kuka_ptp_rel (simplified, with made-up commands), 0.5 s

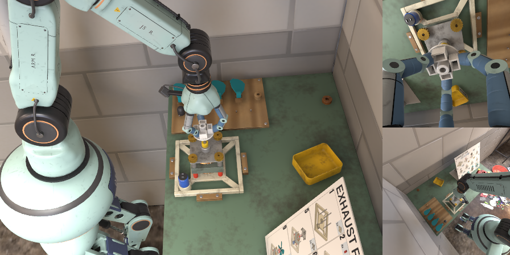R joints 11 4 126 2 42 -43, 343 -66 170, 0 0 -100, 86 52 0, 36, tips 0 -26 146, 22 14 146, -22 14 145. Torso joints 275. Base. Camera 215 -779 1035, 8 64 -77, 96 -25 -10

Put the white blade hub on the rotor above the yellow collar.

PTP_REL {A1 -0.14, A2 1.45, A3 0.64, A4 0.06, A5 -2.06, A6 0.04}
GRIP(21.2)
